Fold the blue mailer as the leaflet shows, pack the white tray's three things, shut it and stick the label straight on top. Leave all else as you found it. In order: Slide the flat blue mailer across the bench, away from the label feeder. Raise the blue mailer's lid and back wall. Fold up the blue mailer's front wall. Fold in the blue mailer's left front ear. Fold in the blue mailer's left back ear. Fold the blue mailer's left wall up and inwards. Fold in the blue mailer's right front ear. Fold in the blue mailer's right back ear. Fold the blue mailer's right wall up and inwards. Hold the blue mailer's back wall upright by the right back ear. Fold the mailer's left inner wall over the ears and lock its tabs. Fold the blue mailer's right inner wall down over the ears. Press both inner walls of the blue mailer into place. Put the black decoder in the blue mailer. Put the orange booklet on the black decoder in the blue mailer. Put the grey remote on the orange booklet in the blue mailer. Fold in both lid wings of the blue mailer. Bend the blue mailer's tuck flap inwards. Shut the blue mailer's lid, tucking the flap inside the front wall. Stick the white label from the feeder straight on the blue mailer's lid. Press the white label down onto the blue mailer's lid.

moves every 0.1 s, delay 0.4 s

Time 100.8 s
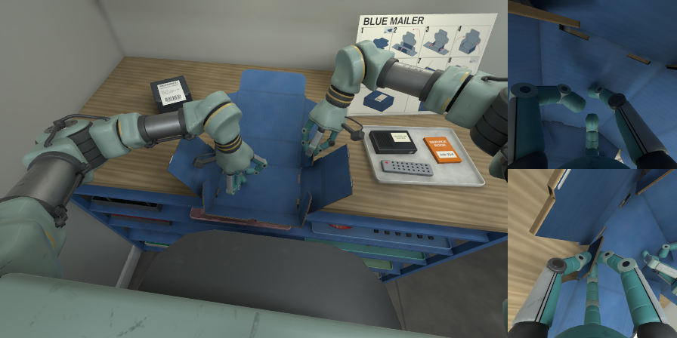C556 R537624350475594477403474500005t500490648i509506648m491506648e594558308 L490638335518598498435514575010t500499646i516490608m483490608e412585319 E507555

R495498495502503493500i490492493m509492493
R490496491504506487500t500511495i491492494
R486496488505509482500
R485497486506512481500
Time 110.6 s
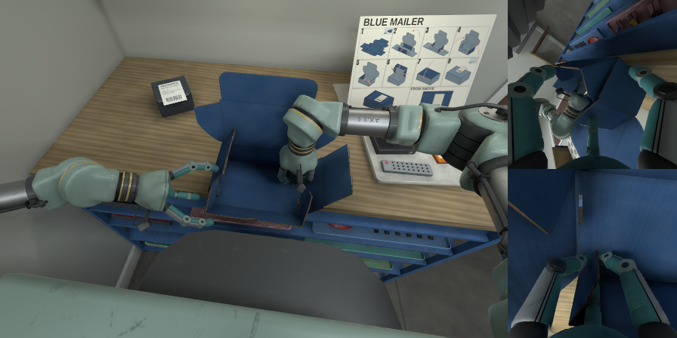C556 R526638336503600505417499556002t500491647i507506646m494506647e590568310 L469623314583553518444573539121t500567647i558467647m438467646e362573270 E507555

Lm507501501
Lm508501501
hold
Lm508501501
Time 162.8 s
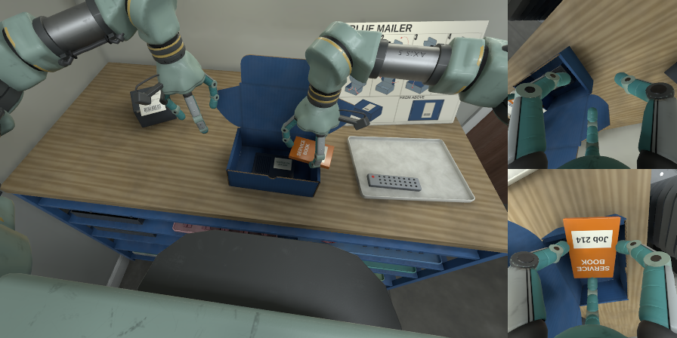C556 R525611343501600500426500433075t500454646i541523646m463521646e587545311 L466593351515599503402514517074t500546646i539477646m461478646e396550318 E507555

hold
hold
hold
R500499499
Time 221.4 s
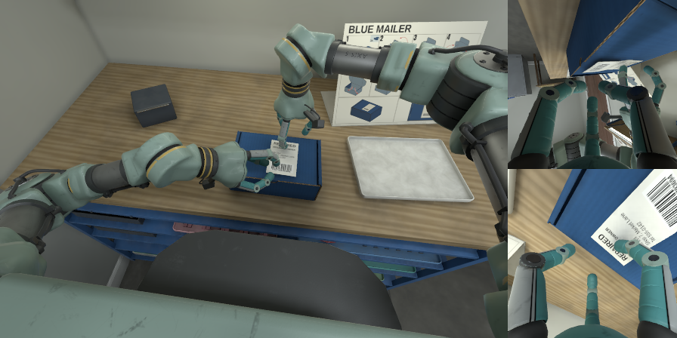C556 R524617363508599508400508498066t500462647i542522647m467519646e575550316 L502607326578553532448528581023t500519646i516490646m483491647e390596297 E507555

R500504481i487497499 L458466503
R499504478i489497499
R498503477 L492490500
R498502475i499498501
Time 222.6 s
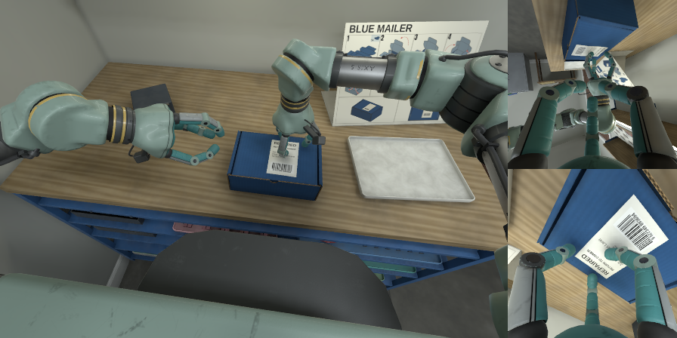C556 R522618349508599510400509498054t500462647i524516645m467519646e581551314 L477588328579553532449528581023t500519646i517490646m483491647e368572284 E507555

R499502481i511505502
R501499488i511505502
R505483494
R513466497
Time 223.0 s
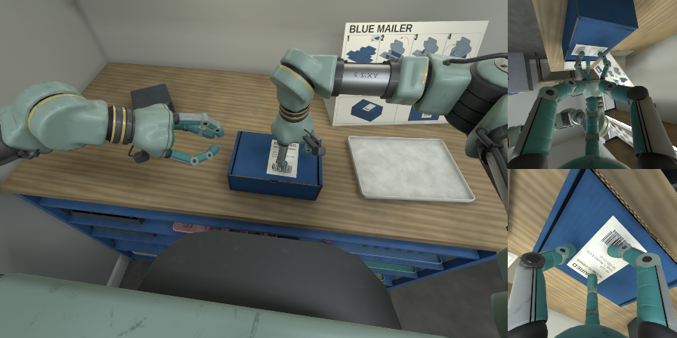C556 R521618342508599510400509498058t500462647i531517646m467519646e583551313 L477588328579553532449528581023t500519646i517490646m483491647e368572283 E507555

R527457498i502501500
R542458497i494498499
R553464497i492497499
R559468497
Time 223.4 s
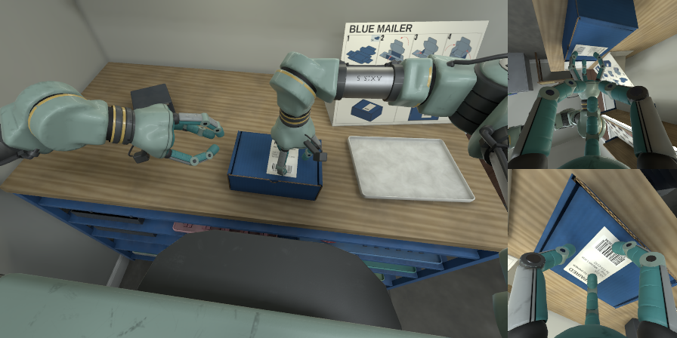C556 R522616339508599509400509498064t500462647i539521648m467519646e583551313 L477588328579553532449528581023t500519646i517490646m483491647e368572283 E507555

R562471497
R562472497
R562472497
R559473497
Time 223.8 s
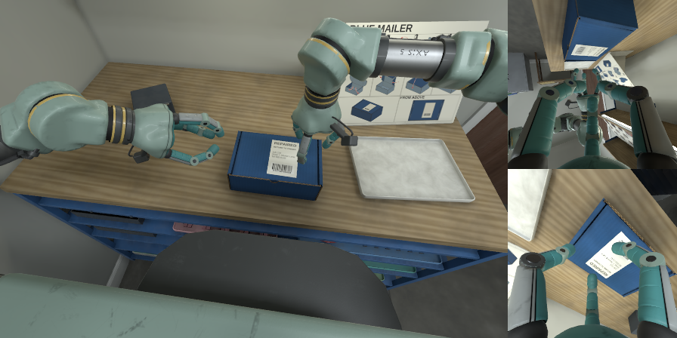C556 R536603339508599510400509498060t500462647i534520647m467519646e596541307 L477588328579553532449528581023t500519646i517490646m483491647e368572283 E507555

R544480497
R526488497
hold
hold
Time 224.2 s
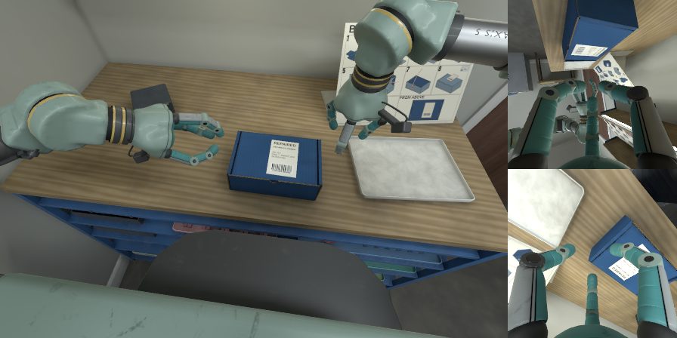C556 R555595339508599509400509498060t500462647i533519647m467519646e610535296 L477588328579553532449528581023t500519646i517490646m483491647e367572283 E507555

hold
hold
hold
hold
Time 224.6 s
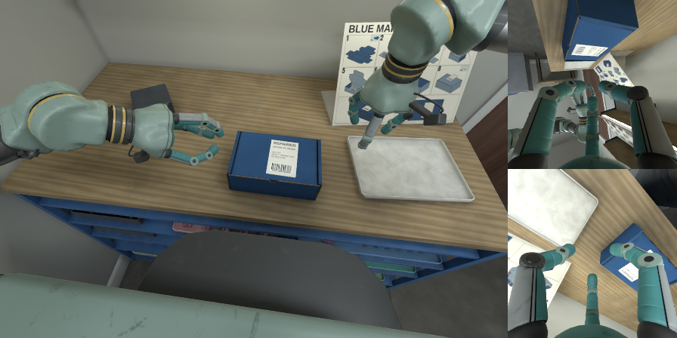C556 R561592339508599509400509498060t500462647i533519647m467519646e614534293 L477588328578553532449528581023t500519646i517490646m483491647e367572284 E507555

hold
hold
hold
hold
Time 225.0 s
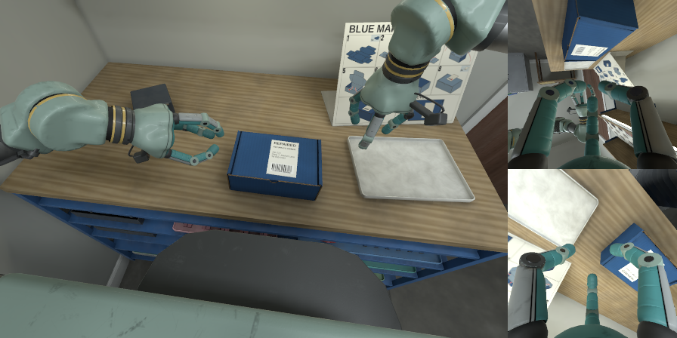C556 R561592338509599509400509498060t500462647i533519647m467519646e614533293 L477588328579553532449528581023t500519646i517490646m483491647e367572283 E507555

hold
hold
hold
hold
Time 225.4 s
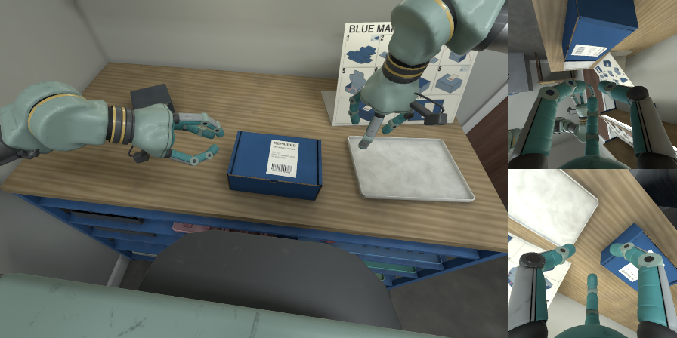C556 R561592338509599509400509498060t500462647i533519647m467519646e614533293 L477588328578553532449528581023t500519646i517490646m483491647e367572283 E507555

done
